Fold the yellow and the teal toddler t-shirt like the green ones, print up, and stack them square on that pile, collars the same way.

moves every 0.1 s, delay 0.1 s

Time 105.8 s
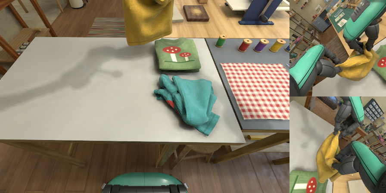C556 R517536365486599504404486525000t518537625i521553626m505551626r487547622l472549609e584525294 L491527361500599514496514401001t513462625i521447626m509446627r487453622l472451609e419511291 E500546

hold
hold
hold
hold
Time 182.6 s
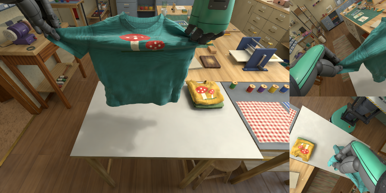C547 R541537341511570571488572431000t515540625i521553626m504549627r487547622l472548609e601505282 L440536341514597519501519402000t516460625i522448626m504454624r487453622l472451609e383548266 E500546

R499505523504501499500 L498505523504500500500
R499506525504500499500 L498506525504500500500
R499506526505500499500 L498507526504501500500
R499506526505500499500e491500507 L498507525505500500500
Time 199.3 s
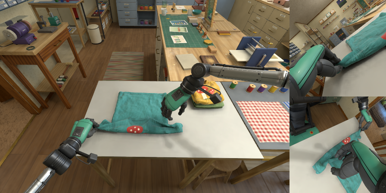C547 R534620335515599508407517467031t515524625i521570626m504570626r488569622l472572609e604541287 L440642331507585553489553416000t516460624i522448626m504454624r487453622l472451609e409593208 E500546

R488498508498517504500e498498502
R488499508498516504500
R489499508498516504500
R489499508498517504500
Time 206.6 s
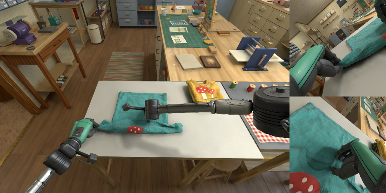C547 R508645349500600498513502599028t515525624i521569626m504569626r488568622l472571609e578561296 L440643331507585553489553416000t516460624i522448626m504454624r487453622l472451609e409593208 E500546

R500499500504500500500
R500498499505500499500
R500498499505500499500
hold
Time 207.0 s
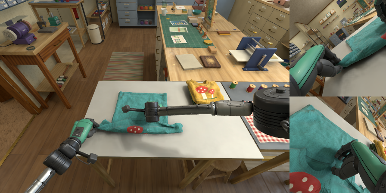C547 R508644349500600504513496599028t515525624i521569626m504569626r488568622l472571609e578562296 L440643331507585553489553416000t516460624i522448626m504454624r487453622l472451609e409593208 E500546

hold
hold
R500500499t500503501i500494500m500495500r500495500l500495500
R500500498
R500500497t500504501i500494500m500494500r500495500l500495500
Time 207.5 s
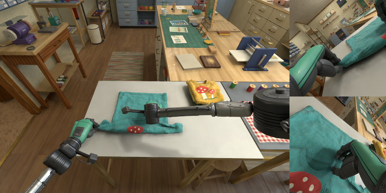C547 R508644348501600505513495599025t515526624i521566626m504567626r488566622l472568609e578562296 L440643331507585553489553416000t516460624i522448626m504454624r487453622l472451609e409593208 E500546

R500500497t500506500i500494500m500494500r500495500l500495500
R500500497t500506500i500494500m500494500r500495500l500495500
R500500498t500506500i500494500m500494500r500495500l500495500
R500499498t500506500i500493500m500494500r500494500l500495500
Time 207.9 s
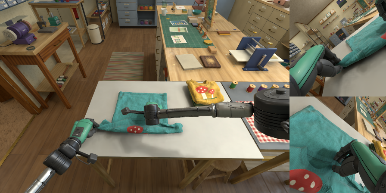C547 R508644347501600505513495599012t515532625i521559626m504559626r488560622l472562609e578562296 L440643331507585553489553416000t516460624i522448626m504454624r487453622l472451609e409593208 E500546

R500499498t500507500i500493500m500494500r500494500l500495500
R500499498t500507499i500493499m500494499r500494500l500495500
R499500498t500507499i500492498m500494499r500494500l501495500
R499500498t500507499m500494499r500494500l501495500
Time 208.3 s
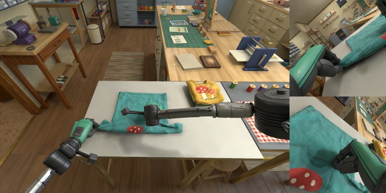C547 R508644347501600505513495599000t515539625i521551626m504552625r488553622l472556609e579562296 L440643331507585553489553416000t516460624i522448626m504454624r487453622l472451609e409593208 E500546

Rr500495500l500495500
Rt500506500m500497500l500495500
Ri500498499m499500500
Rt502519493i499490496m500496498
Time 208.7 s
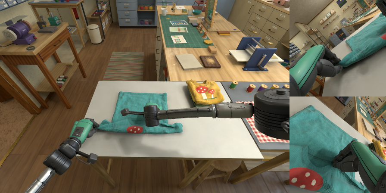C547 R507644346501600505513495599000t514540626i521550626m504549626r487548622l472550609e579562296 L440643331507585553489553416000t516460624i522448626m504454624r487453622l472451609e409593208 E500546

Rt505537483i497480491m501489495
Rt507547473i496475487m502486493
hold
Rm502487492
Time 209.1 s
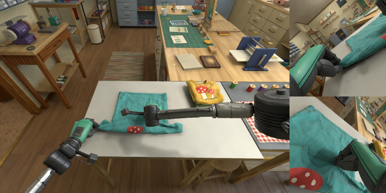C547 R507644346501600505513495599000t513546624i522548625m503548626r488547622l472549609e579562296 L440643331507585553489553416000t516460624i522448626m504454624r487453622l472451609e409593208 E500546

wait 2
R500498499
R500496498501500500500
R500494497502500500500
R501492496503500500500
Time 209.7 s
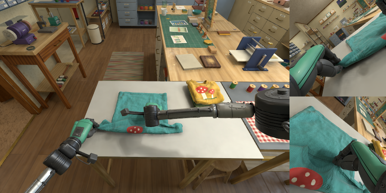C547 R507643346501600506513494599000t513548624i522547625m503548626r488547622l472549609e579562296 L440643331507585553489553416000t516460624i522448626m504454624r487453622l472451609e409593208 E500546

R501491496503500499500e502495501
R501490496503500499500e502494501
R499490496503500500500e502496501
R500492496503500500500e502498500
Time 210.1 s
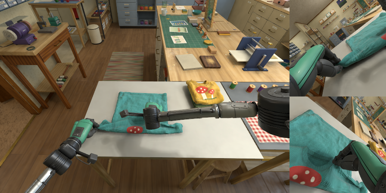C547 R508640344501599510513490599000t513548624i522547625m503548626r488547622l472549609e580561296 L440643331507585553489553416000t516460624i522448626m504454624r487453622l472451609e409593208 E500546

R500494496503500500500t502497500i499502500m501502499r500504500l500502500
R500494498t501495500i500504501m500503500l500504500
Rt501495500i501502501
Rt501504497i501497499m500499499
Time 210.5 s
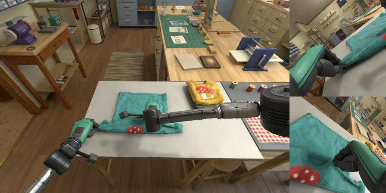C547 R507637343501599514513486598000t513544624i522551626m503551626r488551622l473551609e581560296 L440643331507585553489553416000t516460624i522448626m504454624r487453622l472451609e409593208 E500546

Rt501506497i500496499
Rt500502499i500498500m500499500
Rt500502499
Rt500501500m500499500
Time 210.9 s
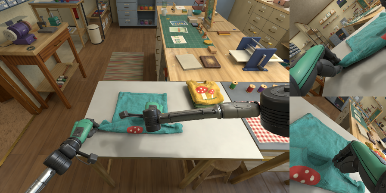C547 R508637343501599514513486598000t513544623i523550626m503551626r488551622l472553609e581560296 L440643331507585553489553416000t516460624i522448626m504454624r487453622l472451609e409593208 E500546

Rt500501500i499500500m500500499
hold
Ri500501500
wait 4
Rm501499500
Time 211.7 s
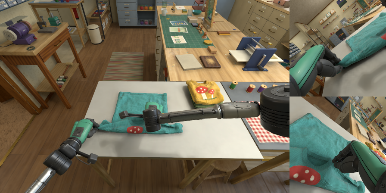C547 R507637343501599514513486598000t513543624i522549625m503551625r488551622l472553609e581560296 L440643331507585553489553416000t516460624i522448626m504454624r487453622l472451609e409593208 E500546

hold
hold
hold
hold
Rt500501499
hold
hold
Rt500503499m500499500
Rt501504499
hold
Rt500503499
hold
Rt500502499
hold
Rt500503499
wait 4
R499498500500499500500i502503501 L500498500
R497495501499498500500t500496500i502509502m500505500r499506500l499506501 L500496499499501500500
R495492503498496500500t500482501i503520503m499515501r499518501l498514502 L500494499498501499500
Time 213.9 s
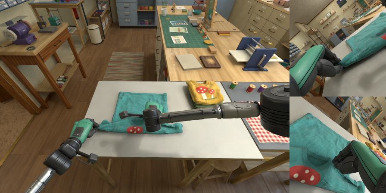C547 R507637343501599514513486598000t513542623i523549625m504550626r488551622l472553609e581560296 L440643331507585553489553416000t516460624i522448626m504454624r487453622l472451609e409593208 E500546

R493490504497495500500t499472500i501530501m499525500r500523501l500526500 L500492499498502499500e482490507
R492489505496494500500t500474500i500527500m500519500r501522499 L500491499498502498500
R490488505496494500500t501485499m501515499l501513499 L501490499498503498500
R490488505496494500500t501494500i498507498m501508500r500507499l501506499 L502489499497503498500
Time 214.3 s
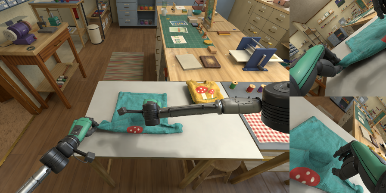C547 R505633344500600510506490599039t512519624i524574628m503571626r487573623l472576610e581558297 L440640331509586550488551415000t516460624i522448626m504454624r487453622l472451609e403590210 E500546

R489489505496493500500 L502489499497503498500
R489491505496493500500t501500501i498500499m500502500r500501500 L501489499497502498500
R489491505496493500500l500501500 L501489498498502498500
R489492506496493499500 L501487498498502498500
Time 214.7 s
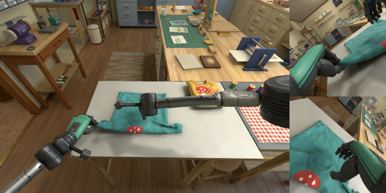C547 R500629346500600504497496600052t513513624i522580626m504579626r487580622l472581609e579555298 L441635331514587547486548414000t516460624i522448626m504454624r487453622l472451609e395585213 E500546

R488493505495493499500t501501500i499499500 L501488498497503498500
R487494505495493499500e489492506 L502488499497503498500
R487494505494494499500 L502488499497503497500
R486494505494493499500 L502487499497503497500
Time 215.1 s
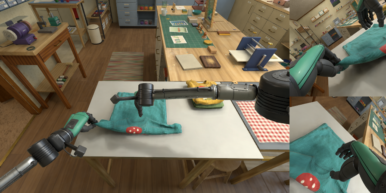C547 R495626348501600497487503599050t514514624i521579626m504579626r488580621l472582609e576552300 L442630330518588543484546412000t516459624i522448626m504454624r487453622l472451609e389579216 E500546

R486494505494493499500 L502486499497503497500
R485495505494493499500 L503487498497503497500
R485496504494494499500 L504487498497502497500
R486497504495494499500 L503488498498502498500
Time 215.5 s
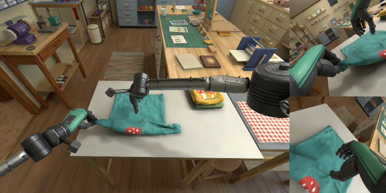C547 R490624350503599488478512597050t515514624i521579626m504579626r488580621l472582609e571550302 L443625330524589539483543411000t516459624i522448626m504454624r487453622l472451609e384572220 E500546

R487498503495494499500 L503488499498502498500
R490499503496496499500 L502491499498502498500
R492499502497497499500 L502493499
L501496499499501499500
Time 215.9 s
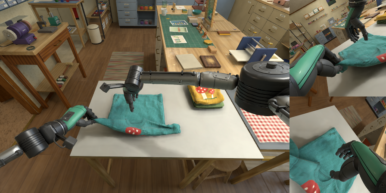C547 R484623351506598481470520593050t515514624i521579626m504579626r488580621l472582609e564550303 L445620329527589535482541411000t516459624i522448626m504454624r487453622l472451609e380566223 E500546

hold
hold
hold
hold
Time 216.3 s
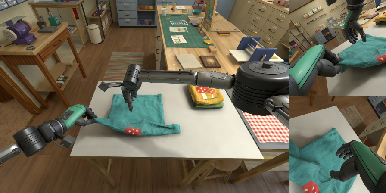C547 R483623351507598480469521593050t515514624i521579626m504579626r488580621l472582609e563550303 L445619329528590534482540410000t516459624i522448626m504454624r487453622l472451609e379564224 E500546

hold
R499500499498500501500t500503500i500497500m500497500r500497500l500497500
R498500499496500502500t501504500m500498500r500495500l500495500
R497500499494500503500t501518497i500490498m500495498
R496500499492500503500t500503500i500497500m500497500
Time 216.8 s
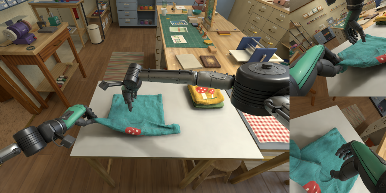C547 R483623351505597477469524592045t515517624i521577626m504577626r488576622l472578609e563550303 L445619329528589534482540410000t516459624i522448626m504454624r487453622l472451609e379565224 E500546

R495501499490501504500t501511498i500492499m500495499
R494501498488501505500t500494501i500503501m500500501
R495502497488501505500i500502500
R495502497488501504500
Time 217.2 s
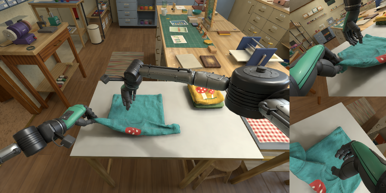C547 R480623350499593462468535588033t516524623i521572625m504573625r488575622l472577609e561552303 L445619329528589534482540410000t516459624i522448626m504454624r487453622l472451609e379565224 E500546

R495502497488501504500e490504498
R496503496489501505500e490504500
R496503496489501505500
R496504496488501505500
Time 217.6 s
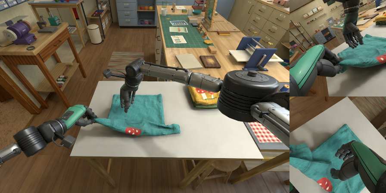C547 R478625348492585448466547582039t515520624i521574625m504574625r488575622l472577609e557555302 L445619329528589534482540410000t516459624i522448626m504454624r487453622l472451609e379565224 E500546

R496504496488500505500
R496504495489500505500
R496504495490501504500
R496504494491501503500
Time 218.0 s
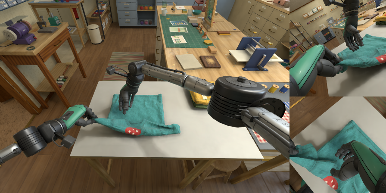C547 R476626345486574435463557573039t515520624i521574625m504574625r488575622l472577609e552558301 L445619329528589534482540410000t516459624i522448626m504454624r487453622l472451609e379565224 E500546

R496506493
R497508491498500501500
R497509490
R498510489
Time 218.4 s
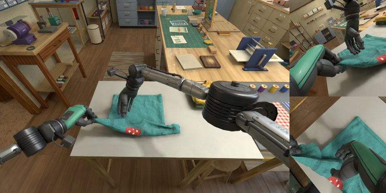C547 R475628342484570430462561569039t515520624i521574625m504574625r488575622l472577609e549560300 L445619329528589534482540410000t516459624i522448626m504454624r487453622l472451609e380565224 E500546

R499512489
R499511490
R499509491
R499506493
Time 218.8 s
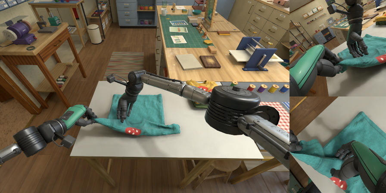C547 R474633338484570430462561569039t515520624i521574625m504574625r488575622l472577609e551563299 L445619329528589534482540410000t516459624i522448626m504454624r487453622l472451609e379565224 E500546

hold
R500501499
R500500500
hold
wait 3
